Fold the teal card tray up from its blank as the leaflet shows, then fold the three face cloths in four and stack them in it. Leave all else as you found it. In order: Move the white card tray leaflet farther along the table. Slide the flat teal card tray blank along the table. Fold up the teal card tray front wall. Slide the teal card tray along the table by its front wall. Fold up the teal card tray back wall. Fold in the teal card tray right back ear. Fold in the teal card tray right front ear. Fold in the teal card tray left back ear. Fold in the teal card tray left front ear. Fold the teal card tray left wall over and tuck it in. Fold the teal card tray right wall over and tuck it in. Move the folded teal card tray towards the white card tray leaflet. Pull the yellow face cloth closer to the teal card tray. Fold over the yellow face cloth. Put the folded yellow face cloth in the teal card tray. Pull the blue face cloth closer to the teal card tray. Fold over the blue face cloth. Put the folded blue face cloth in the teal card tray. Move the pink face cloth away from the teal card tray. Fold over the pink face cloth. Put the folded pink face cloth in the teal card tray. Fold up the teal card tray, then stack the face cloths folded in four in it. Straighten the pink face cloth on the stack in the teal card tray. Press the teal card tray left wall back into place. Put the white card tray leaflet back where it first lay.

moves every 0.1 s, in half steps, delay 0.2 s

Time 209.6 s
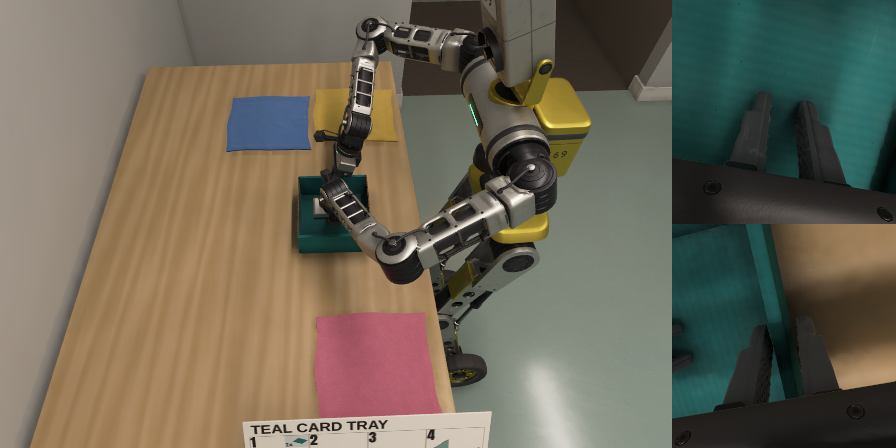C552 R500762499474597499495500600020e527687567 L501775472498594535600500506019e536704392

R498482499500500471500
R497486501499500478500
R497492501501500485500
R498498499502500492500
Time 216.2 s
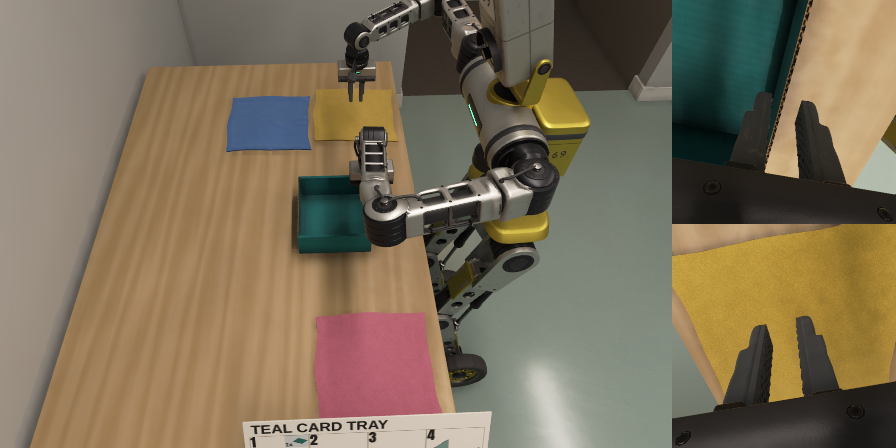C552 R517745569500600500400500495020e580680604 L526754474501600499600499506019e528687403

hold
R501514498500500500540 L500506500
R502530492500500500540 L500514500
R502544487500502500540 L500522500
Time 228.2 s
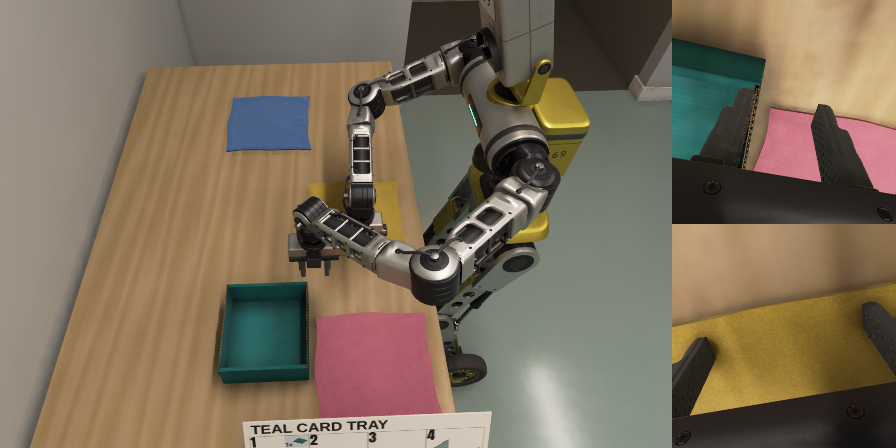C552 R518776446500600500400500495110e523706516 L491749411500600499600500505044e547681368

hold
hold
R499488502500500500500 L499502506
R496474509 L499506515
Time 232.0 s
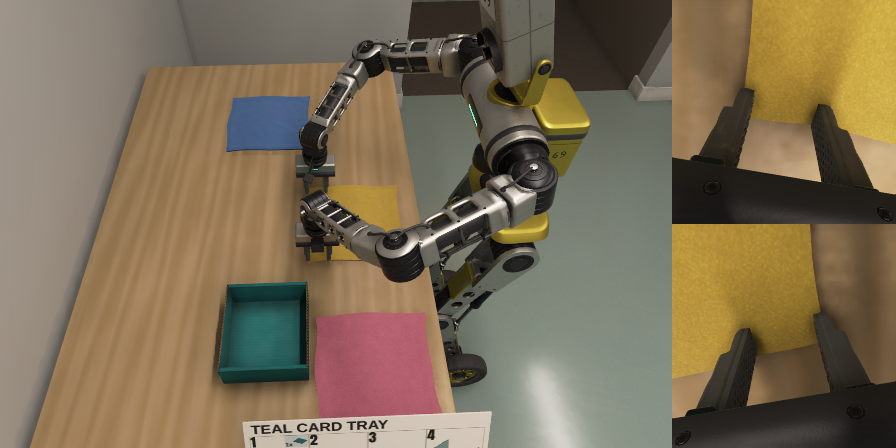C552 R488776500500600500400500495044e526700558 L491776440500600500600500505044e535696388

R500508500500500500492 L500506500500500500492
L500506500500500500492
R501506503501500498492 L500508500500500500492
L500508500500500500492
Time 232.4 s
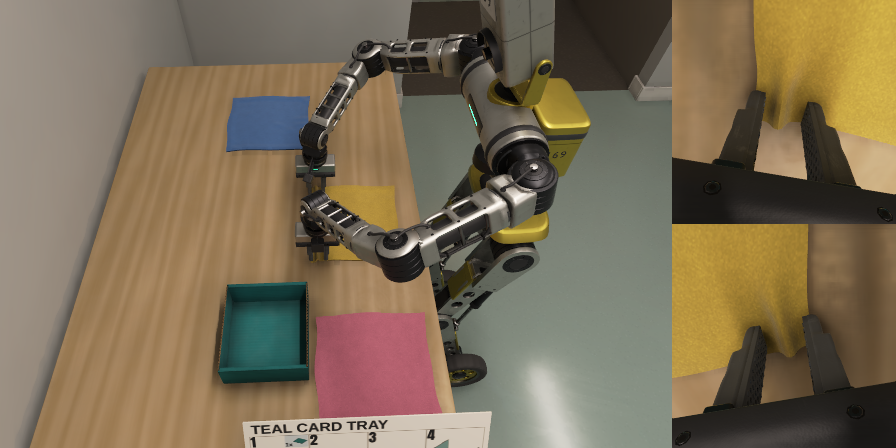C552 R488776500500600500400500495029e526700558 L491776440500600500600500505025e535696388

R499506502500500500492 L501506498498500499492
L501506498498500499492
R499508502500500500494 L501508498500500500494
L501508498500500500495
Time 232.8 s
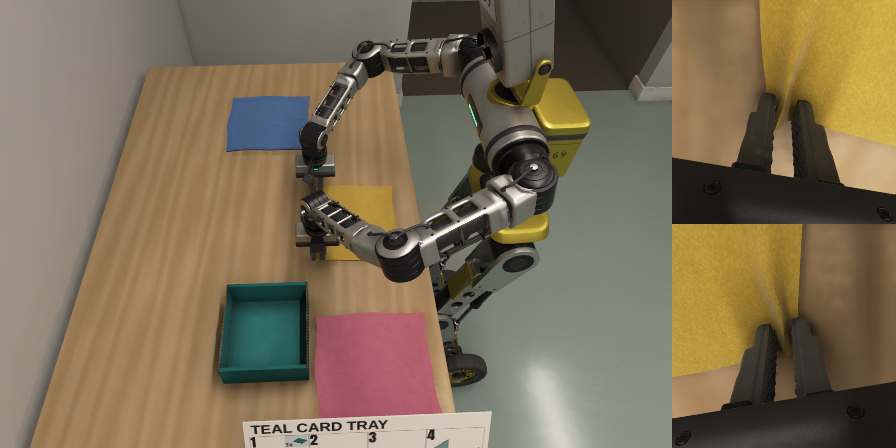C552 R488776500500600500400500495013e526700558 L491776440500600500600500505011e535696388

R501506503502500501497
L503508499499500497497
hold
R502508501
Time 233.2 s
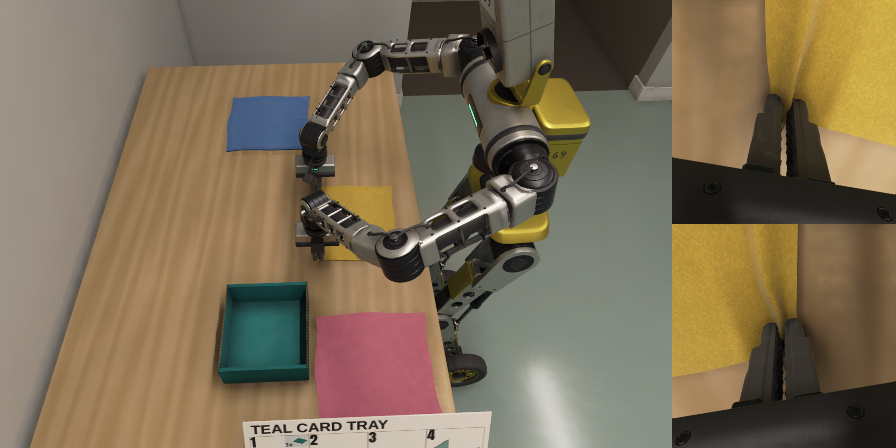C552 R488776500499600500400499495004e526700558 L491776440499600500600501505004e535696388

R502508501501500498497 L503506499500500500500
hold
R501506503 L503508499
hold
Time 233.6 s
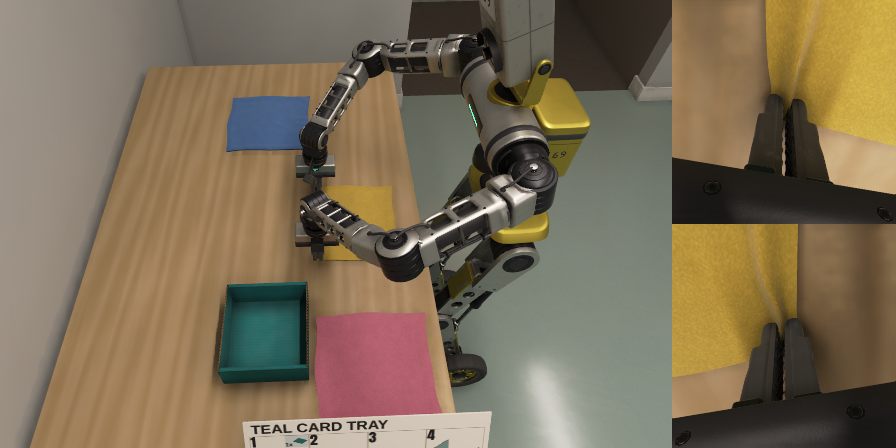C552 R488776500500600500400500495004e525700558 L491776440499600500600501505004e535696388

hold
hold
hold
R501508503
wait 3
R502498501 L503498499
R504486502 L503488499
R505472503 L504474500499498497500
R509460500498502499500 L509460500
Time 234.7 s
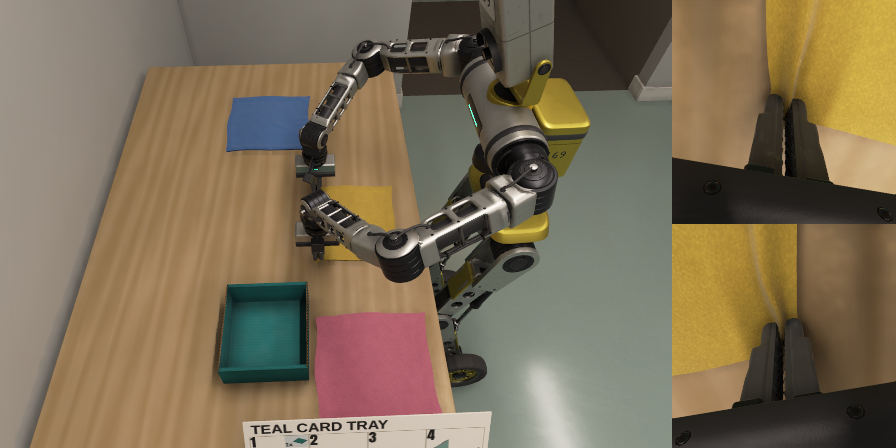C552 R488774500500600501400500495004e526700558 L491775440500600500600500505004e535695388

R515456501 L515454501
R523454502500500500500 L524454500
R532458502 L532456502
R539462501 L539462501
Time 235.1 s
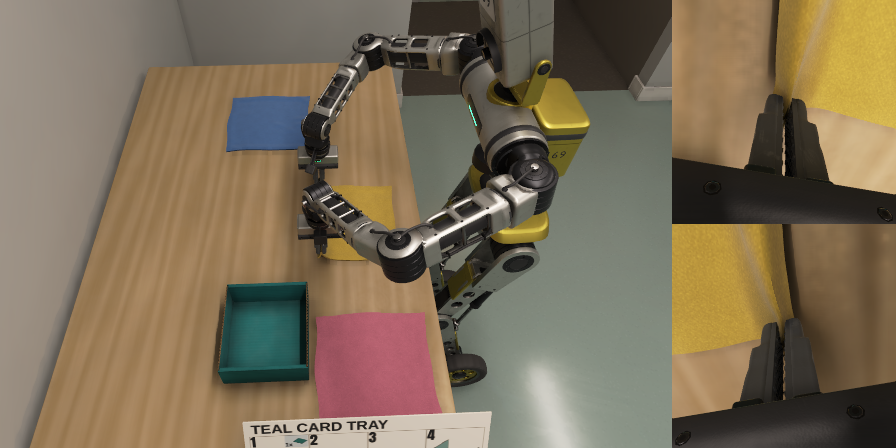C552 R492765501500600500400500495004e526696562 L495765440500600500600500505004e536691384

R544468501 L542468500
R546472502 L546472502e509480482
R547478502 L549476503e507478486
R550480502e508484517 L550480502e510488483
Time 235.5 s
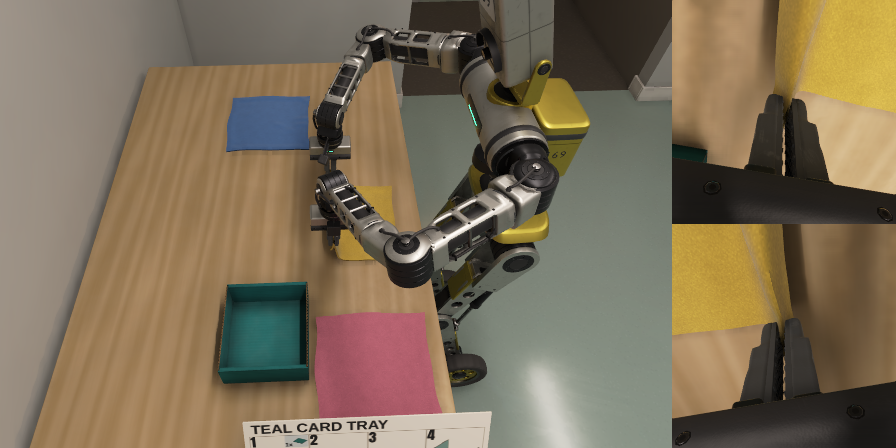C552 R501757501500600500400500495004e528693567 L504757441500600500600500505004e538686379

R552486502e508488515 L552486502e510496483
R553494501 L555494501e510500487
R555504501 L555504501e510504489
R552510502 L550510502e507502490
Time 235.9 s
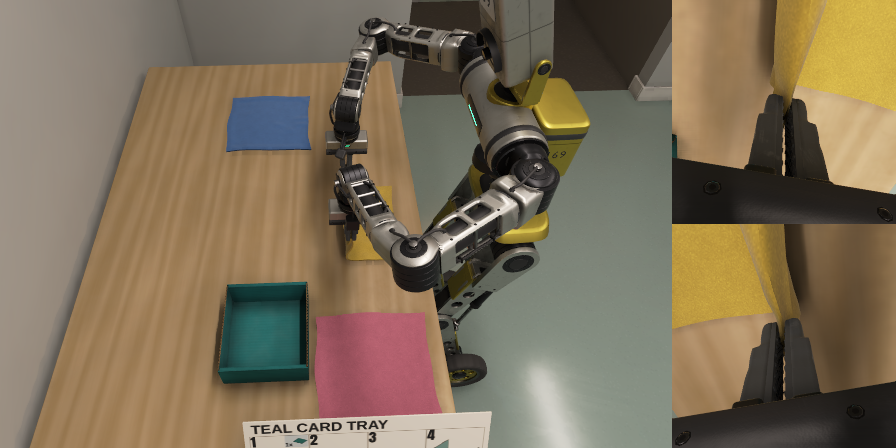C552 R513754501500600500400500495004e530691571 L516754442500600500600500505004e540685375

R546516502 L546516502e504508495
R535516501 L534516503
R524514500 L524514500
R515512501 L518510500
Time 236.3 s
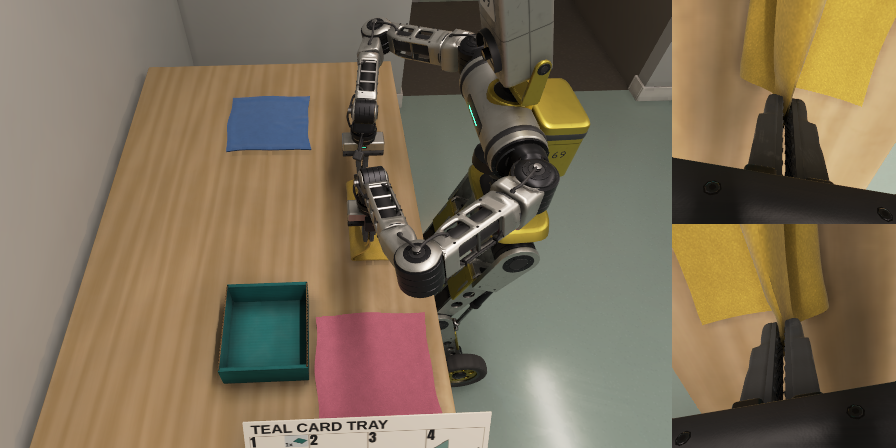C552 R523757502500600500400500495004e532693573 L526757442500600500600500505004e542686374

R509506500 L509506500
hold
hold
hold
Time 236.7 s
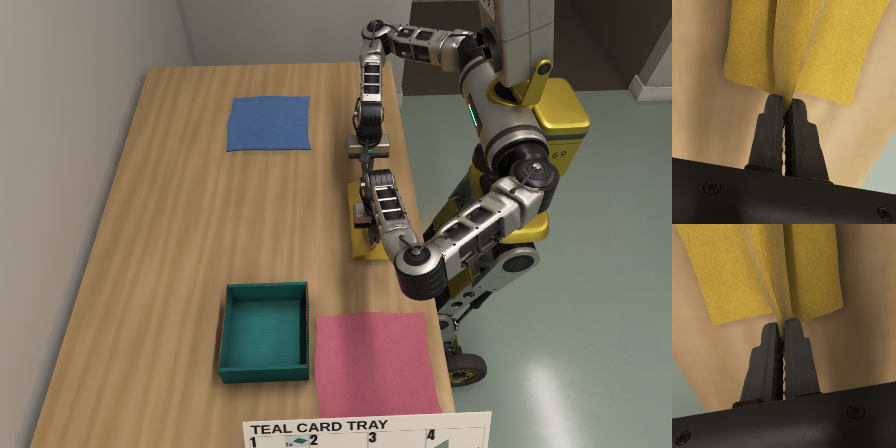C552 R525758502500600500400500495004e532694573 L528758442501600500600499505004e542687373

hold
R509504500 L508504502
R520510500 L519510502
R528520502 L529520500
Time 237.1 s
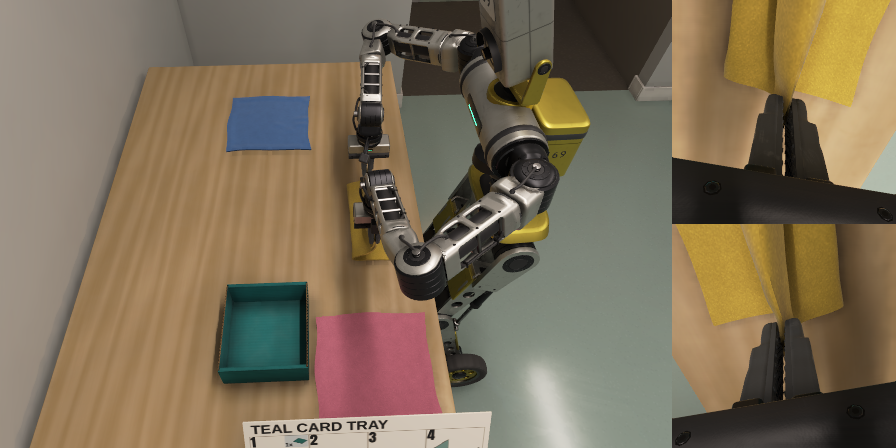C552 R526759502500600500400500495004e532694573 L529759442501600500600499506004e542687373

R532526502 L535526501
R529524500 L529524500
R520518500 L519518502
R509510500 L511510501
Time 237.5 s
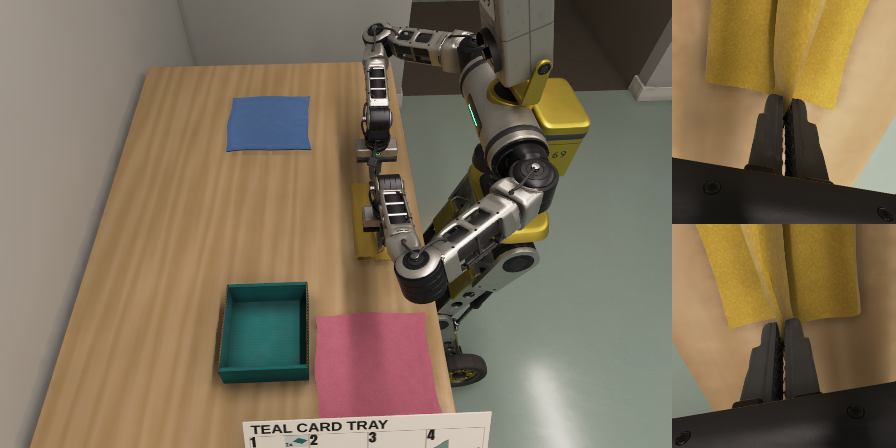C552 R532764502500600500400500495004e534697574 L535764443500600500600500505004e543691373

hold
hold
hold
R500496500500498500540 L498498499500500500540
R500494500500498500540 L498494499499500502540
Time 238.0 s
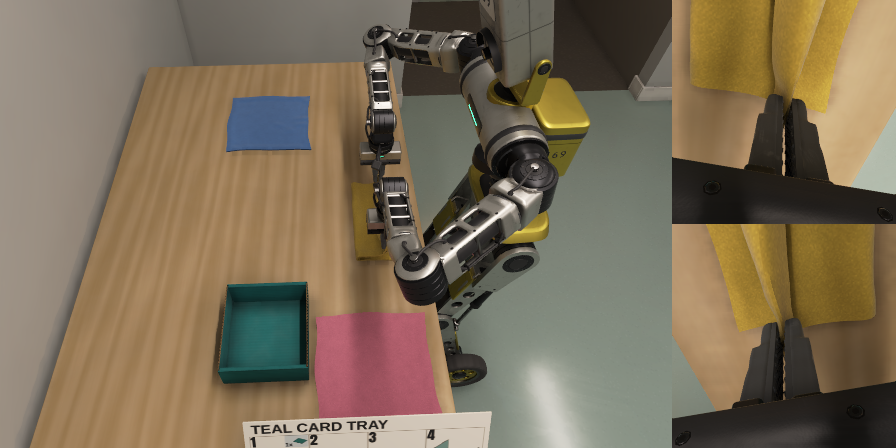C552 R533765502500600500400500495004e534698574 L536765443501600500600499505004e543692373

R499490502500500500540 L498490499499500502540
R499488502500500500516 L500490500500502500518
R500490500 L500492500
R500492500 L500492500500500500500
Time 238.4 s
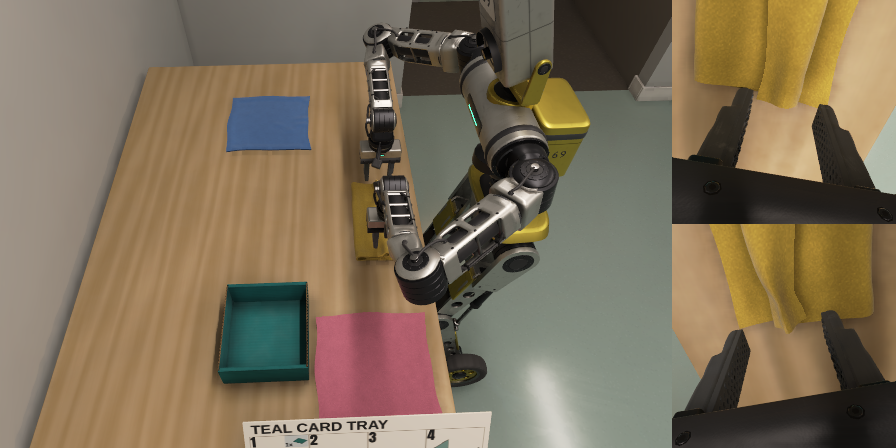C552 R533763503500600500400500494060e534697574 L536763443500600500600500505060e543691373

hold
hold
hold
R497504492 L496506505501500498500
R492510483500500496500 L492512512500500496500
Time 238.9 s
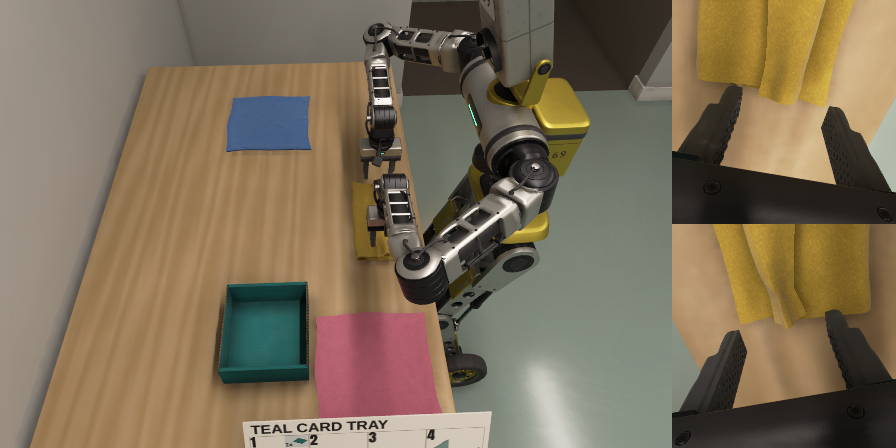C552 R533762503500600500400500494060e534697574 L536762443500600500600500505060e543690373

R491520476500500491500 L491520518502500492500
R490526473500502491500 L490528522502500490500
R494534480501502489500 L492534516501500489500
R500538487501500489500 L499536511501500489500
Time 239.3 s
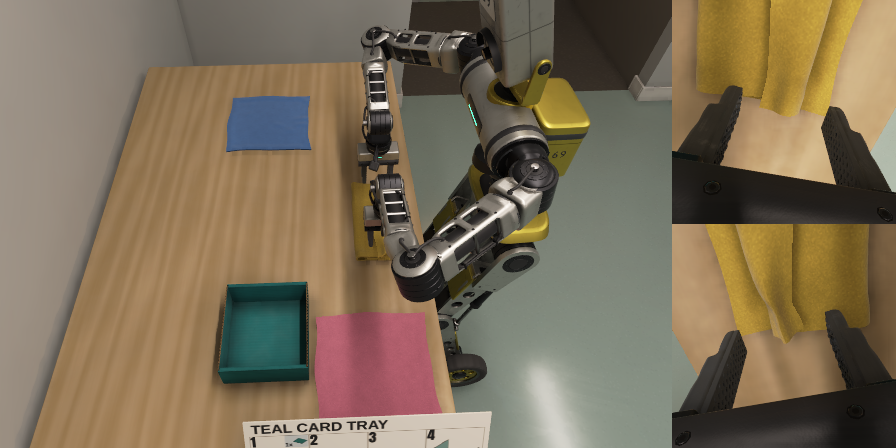C552 R532765499504600500400504495060e531699569 L534765446504600501600496505060e541693377

R503532493 L504530506
R506522496 L507522503
R513510502500500500500 L511510501
R519504502 L518502500
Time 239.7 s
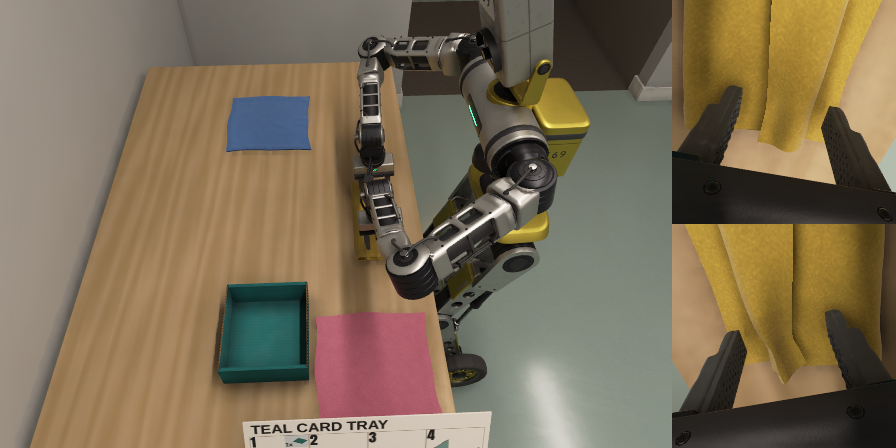C552 R532772496510599501401510495060e531703566 L534772448510599501599490505060e540697379

R522500501 L522500499e500498500
R522498501 L522500499e500498500
R522496501 L520496500e500498500
R520496500 L522494501
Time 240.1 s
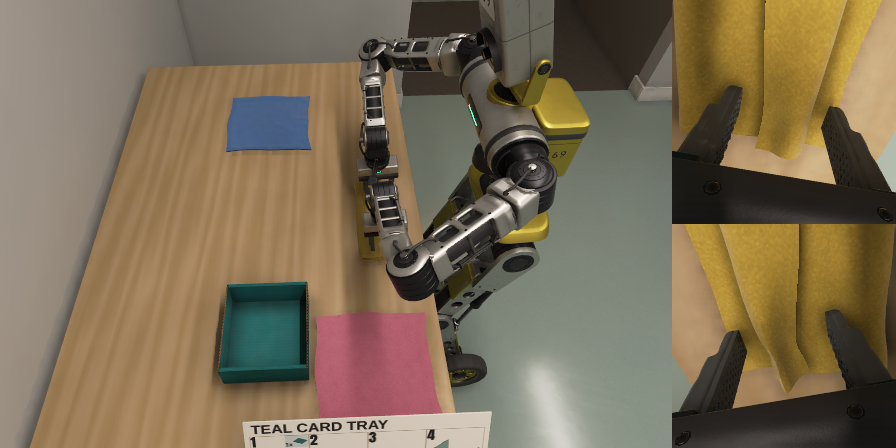C552 R536773496510599501401510495060e531704567 L538773448510600501599490505060e540697379

R522492501 L522492501
R522490501 L522490499
R524490500 L524490500
R527490499e497494501 L526490501
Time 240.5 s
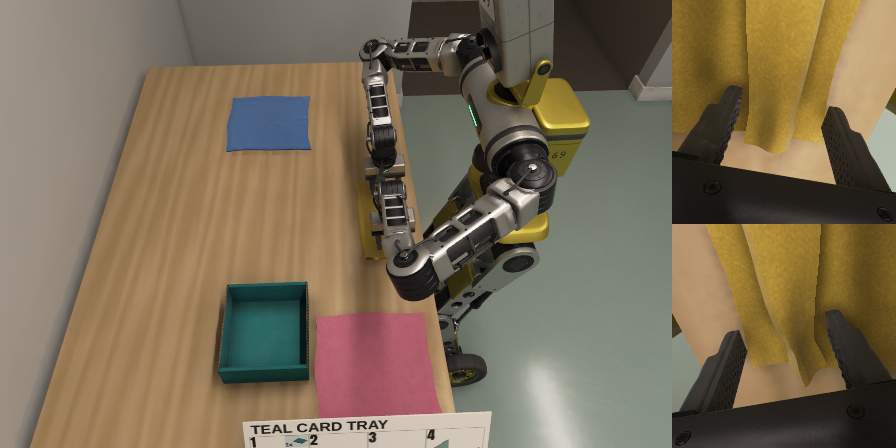C552 R540772497510599501401510495060e532704567 L543772448510599501599490505060e541697378

R529492500 L528492502
R529496500 L528496502
R528500502 L528502502
R524502500 L526504501
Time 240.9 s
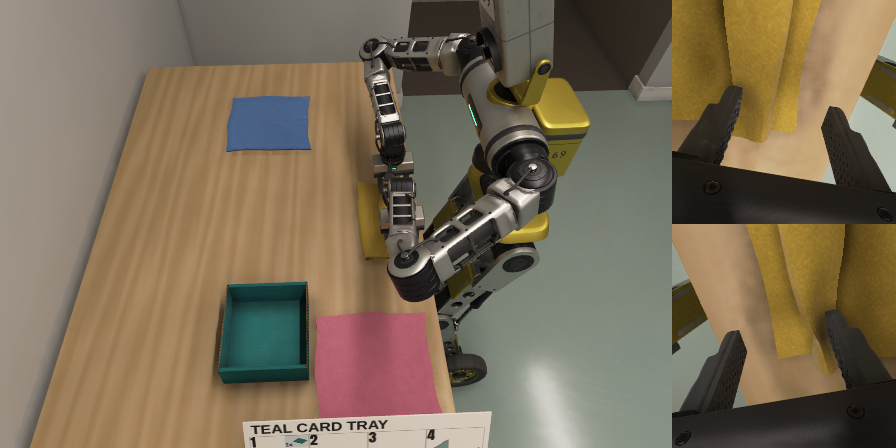C552 R546770497510599501401510495060e532704567 L549770448510600501599490505060e541697378

R520500500 L520500500
R513498500 L513498500
L507498499
R503500499
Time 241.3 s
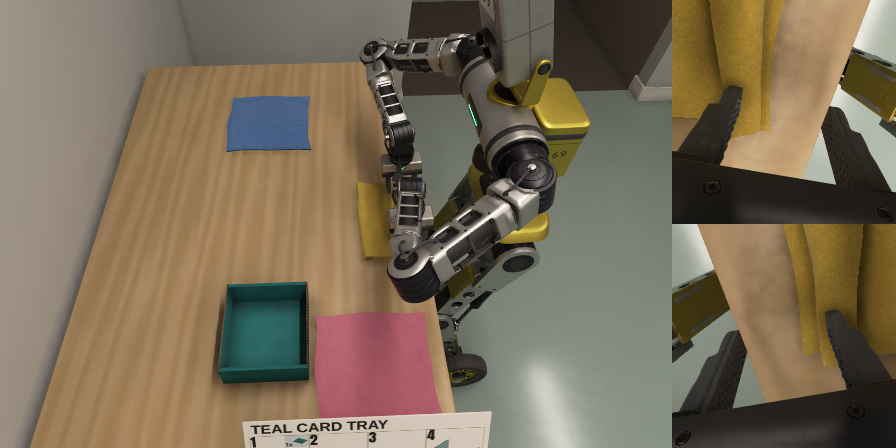C552 R551770497510599501401510495060e532706567 L554770449510600501599490505060e541699378

R502500501
hold
hold
hold
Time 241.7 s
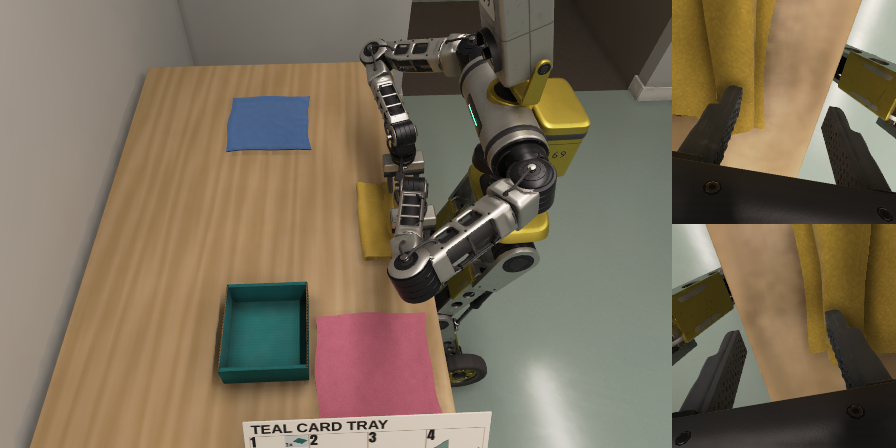C552 R552770497510599501401510495060e532706567 L554770449510599501599490505060e541699378

R496490500 L497490501
R491480500 L493480501498500499500
R478478501 L479478501
R465484499 L464484501
R456498499 L457496497
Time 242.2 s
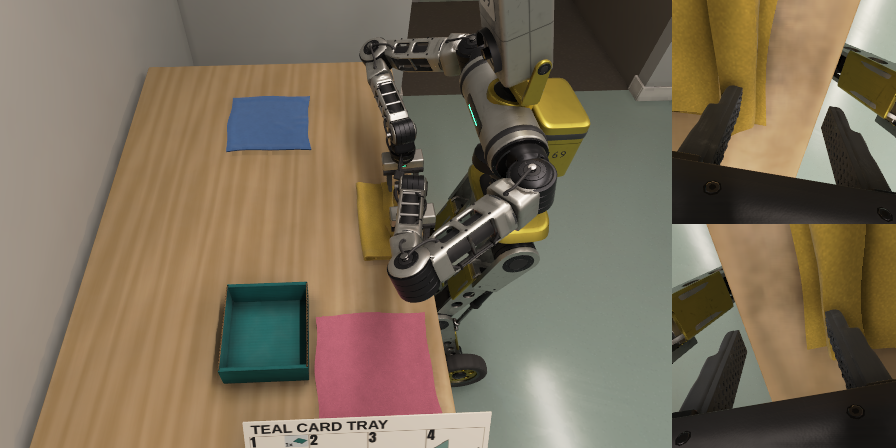C552 R551767497510599500401510495060e532703567 L553767449510599500599490505060e540696378

R459508498 L457508497500498500500
R471516500 L470516499
R485520499 L487520500
R496514500 L496514498
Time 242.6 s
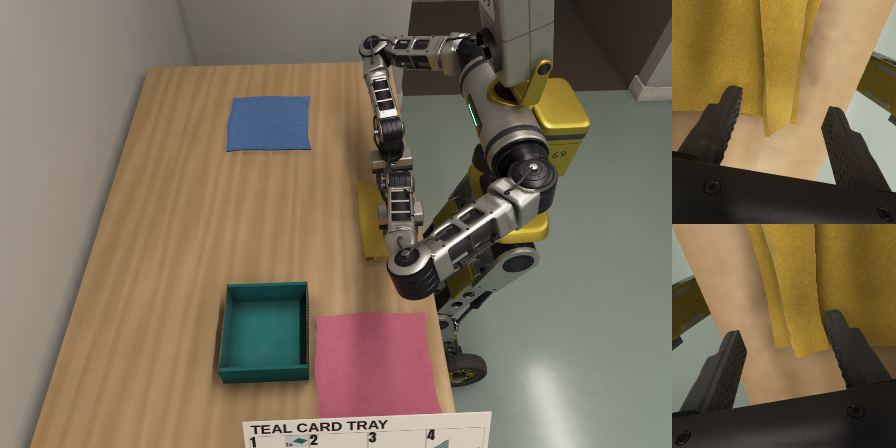C552 R542767497510599501401510495060e531702568 L544767448511599500599489506060e540695378

hold
hold
hold
R502506492 L499506511
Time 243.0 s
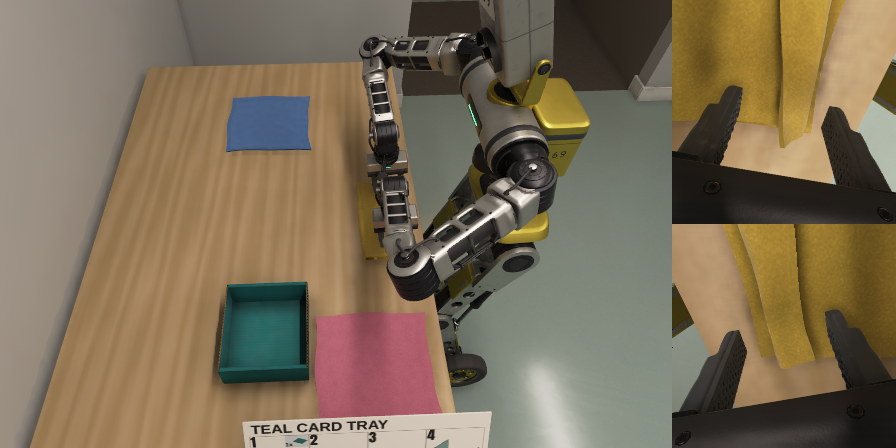C552 R541769497510599501401510495060e531703568 L543769448511599500599489506060e541696378

R503512484 L501510522500502500500
R507516481 L504512529
R508514484 L506510529
R509510486 L508508526
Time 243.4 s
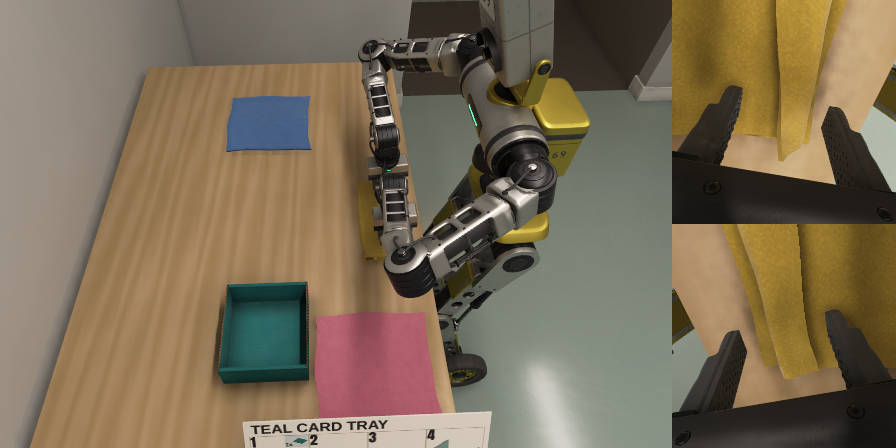C552 R542771494510599501401510495060e530705565 L544771452511599500599489505060e539698382

R511506492 L510504520
R512502494 L514502513e494502513
R511500496 L514500507e495496506
R511498501499500497500 L512496503501500498500
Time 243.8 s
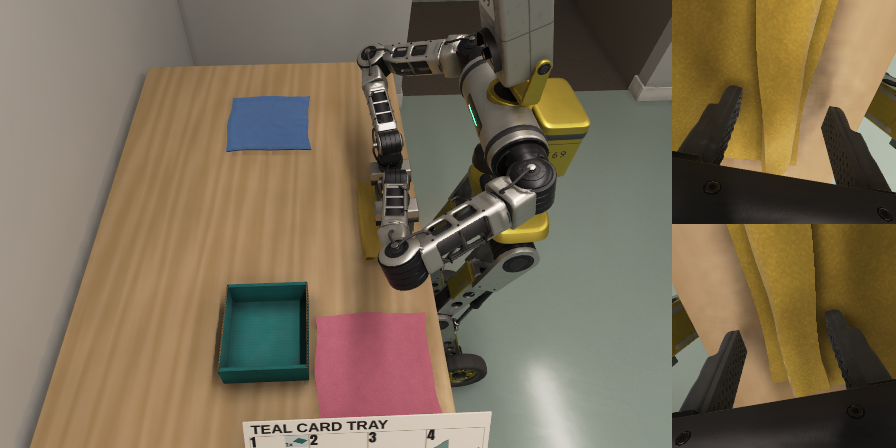C552 R544773492510599501401510495060e530707562 L546772457511599500599489505060e537700387

R511494501500500496500 L511492501500500496500
R511488501501500494500 L512488499501500494500
R511484501500500491500 L512486499500500491500
R511482501500500491500 L511486501500500491500
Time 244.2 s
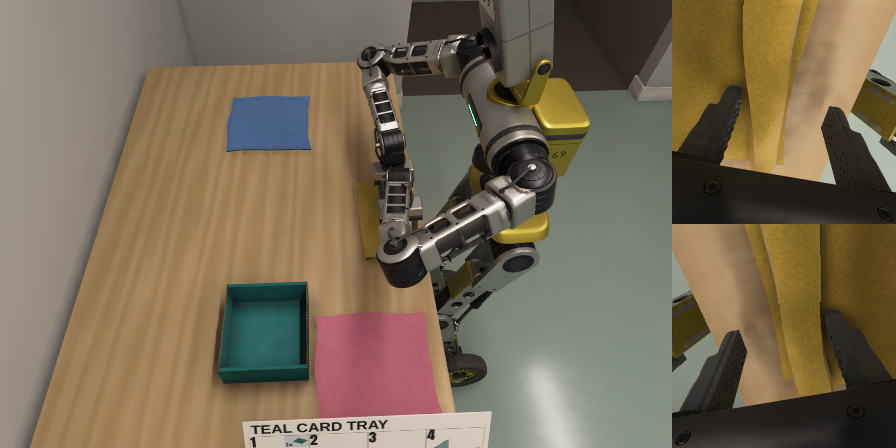C552 R546772492513599501401513495060e530707562 L549771457513599501599487505060e536699387

R513482500500500491500 L513484502500500491500
R516482499500500491500 L517484501500500491500
R520484500502500490500 L520488500500500491500
R522488501502500490500 L522492501502500492500
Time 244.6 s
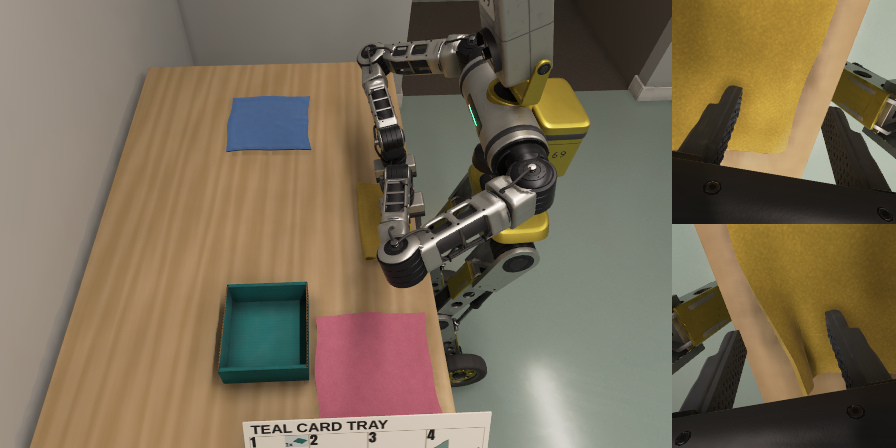C552 R549768492520598501402520495060e530706563 L551767457520598501598480505060e536698386

R524494500500500491500 L524494500501500489500
R528500502500500491500 L526498501501500489500
R526502501500500491500 L526504501500500491500
R522504499499500493500 L524506500501500494500
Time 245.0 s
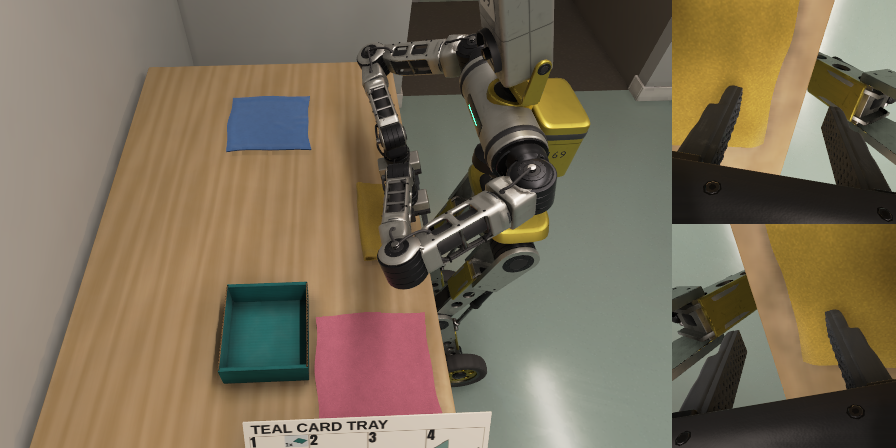C552 R554766492527596501404527495060e530706563 L557766458527596501596473505060e537699386

R518506500500500496500e499500497 L520506500500500496500
R511504501
R502500501501500498500
R500500500 L500500500
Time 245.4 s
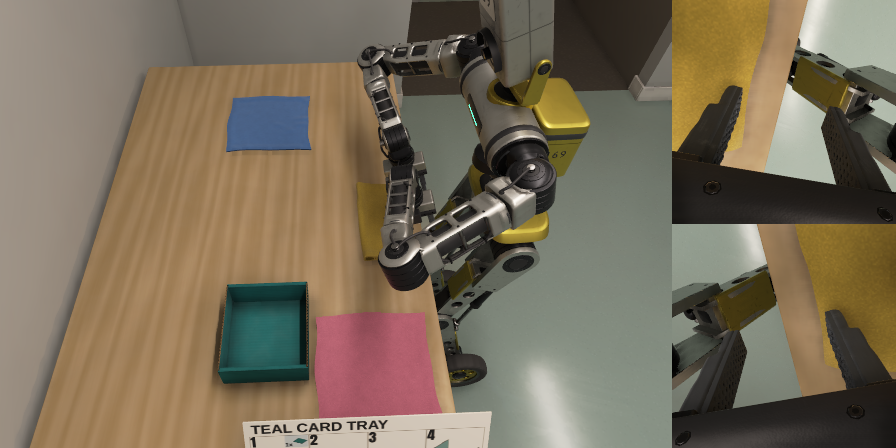C552 R558767492530595501405530495060e530707562 L561767458531595501595469505060e537701387

hold
R499500502499500502540 L500500500500498500509
R492496512498500504540 L495498502499494502500
R482490525499500506530 L489496504498490504500
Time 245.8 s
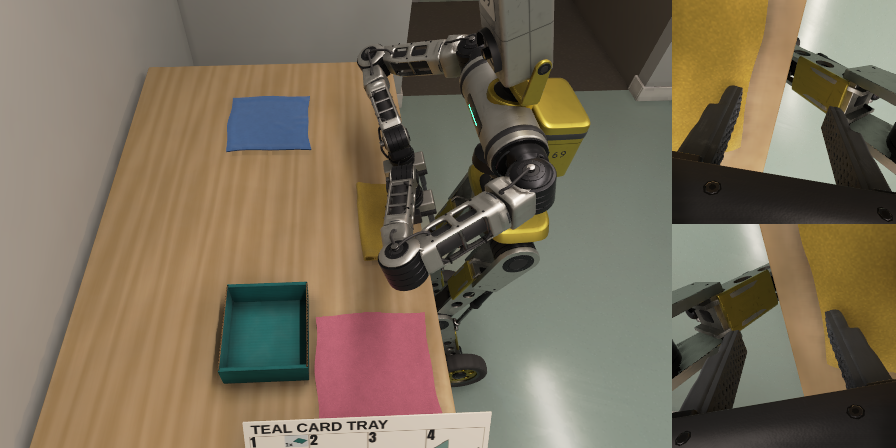C552 R558767493531595502405531495080e530707563 L561767458531595501595469505069e537701386

R471484537499500511500 L482492505496484505500
R464480547500500513500 L477490507495476506500
R456476556499500515500 L474490508493472510500
R448476559499500515500 L472490509491470509500
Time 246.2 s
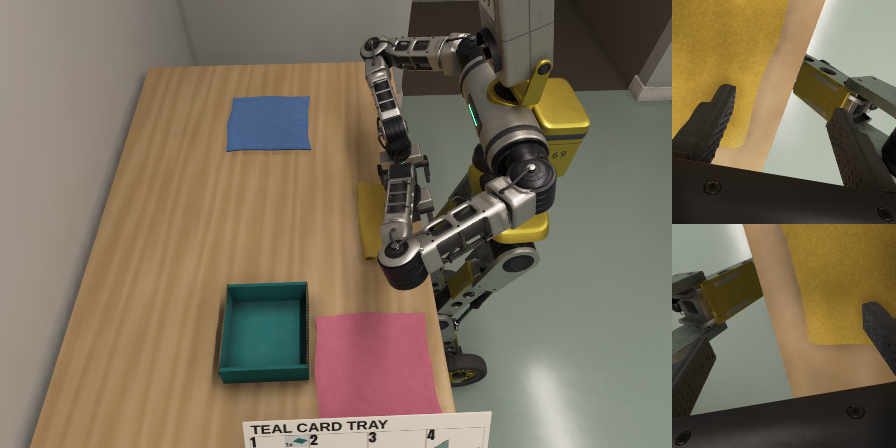C552 R552764500523597501403523495110e533702571 L557765459527596502595473518069e537700387

R443476559501500512500 L473492510491468509500
R441478559500500509500 L476494509493468510500
R440478558500500509500 L478498509494468508500
R440478556501500507500 L481500511495468506500
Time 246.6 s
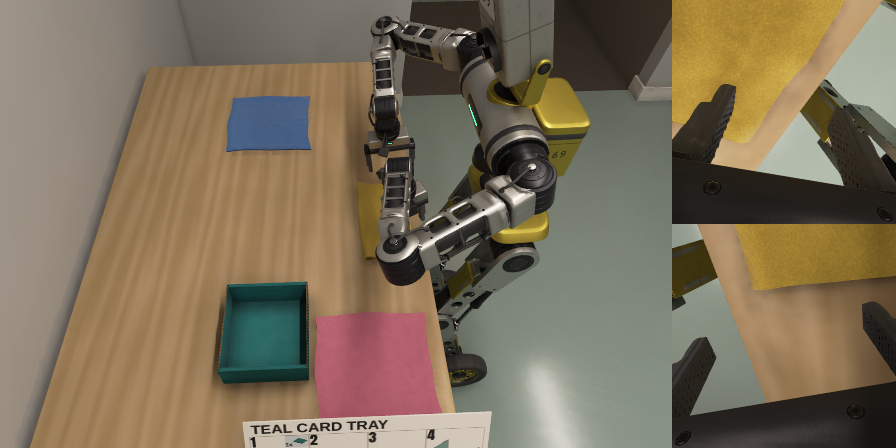C552 R540758513514599500401514495110e542694584 L551764461519598502589482542069e535699388

R439480555501500507500 L483500512495468506500
R437480554500500509500 L483500512497466507500
R434482551500500509500 L485502513497466505500e496498509
R433482548501500507500 L487502514497468505500
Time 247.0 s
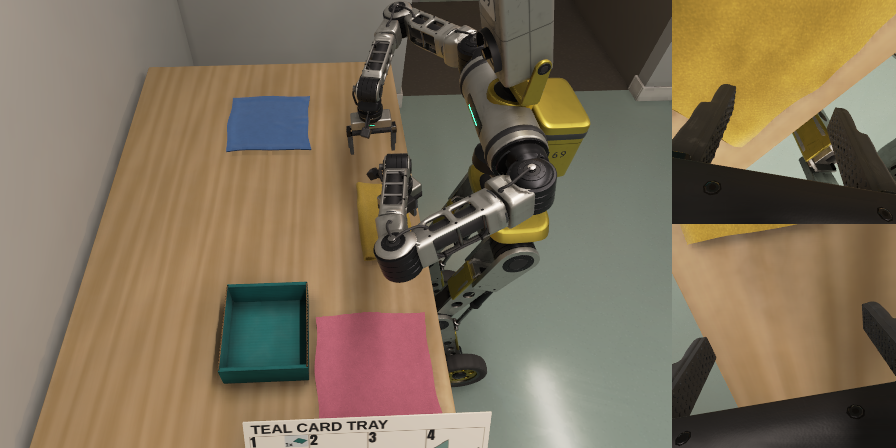C552 R526754525508600500400508495110e550688591 L547764463514599502576488564069e535699390

R431484547501500507500 L487502514497468505500
R429486546500500509500 L487502514497466505500
R427488543499500506500 L487502514497466505500
R426490540500500504500 L487504514496468505500
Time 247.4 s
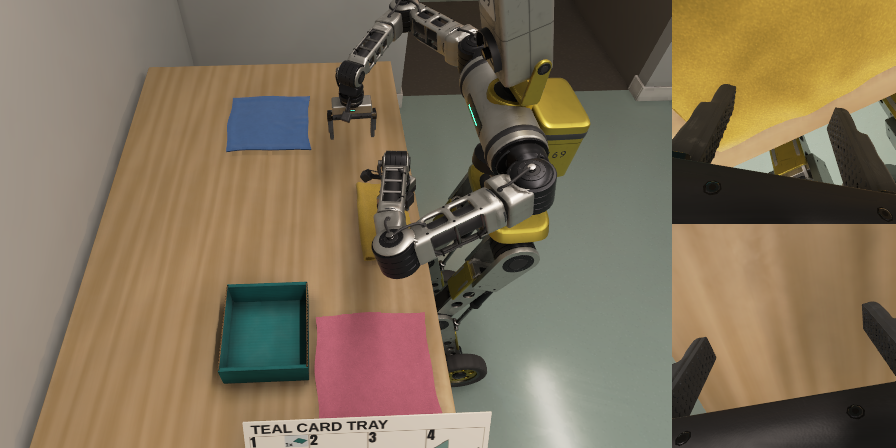C552 R510750536502600500400502495110e552686593 L544764466509600503557492582069e534700393

R427492538500500504500e483492490 L487504514496468505500
R425494538e475494484 L487504514497468505500
R424492535e468496478 L486504511497468505500
R423494532 L484504510497466505500
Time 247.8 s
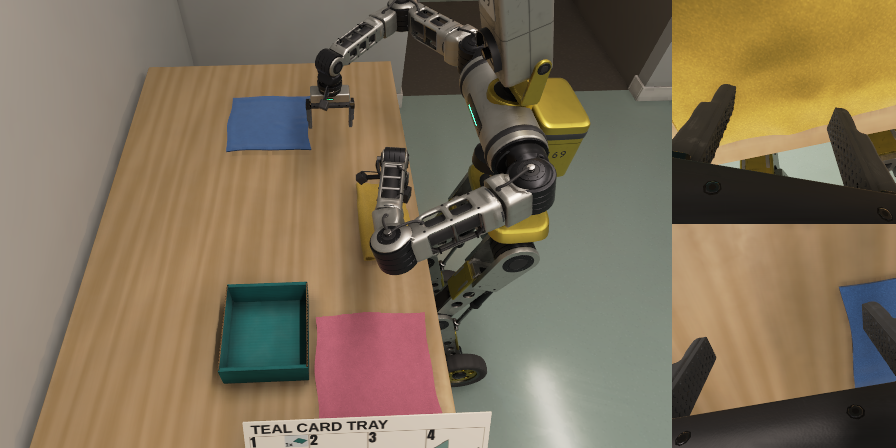C552 R494748544500600499400500495110e548685591 L541765469505600502535496594069e533702397

R422494530 L484504510497466505500
R424496526 L487508509497468505500
R430498522 L486514507498472504500
R441500517 L487520505500476500500
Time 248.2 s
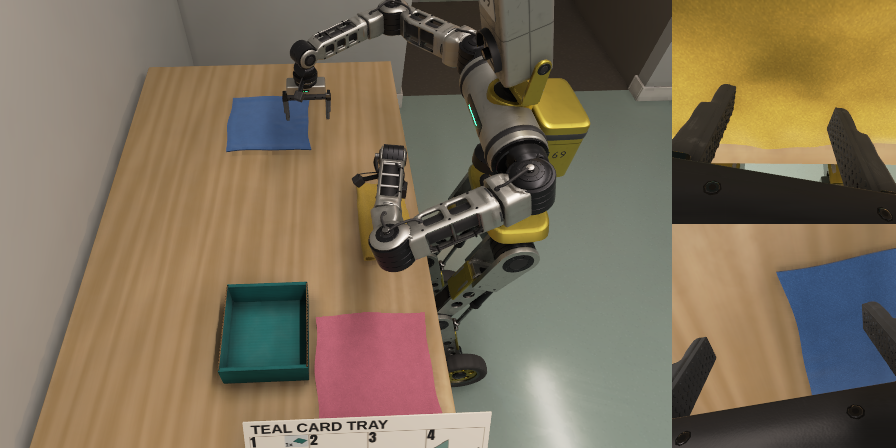C552 R476747551500600499400500495110e540685584 L538766471501600500510499599069e533704399

R457500511 L489518504500482500500
R472500507 L494512504500488500500
R487500505 L496506503
hold
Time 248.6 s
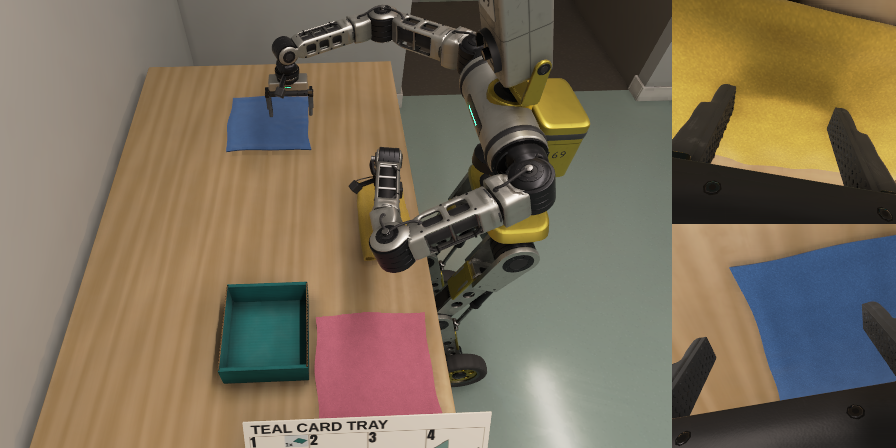C552 R466746553500600499400500495110e534686577 L535770472500600500495500600069e533707400

hold
hold
L503506499
L501512498
L500518500
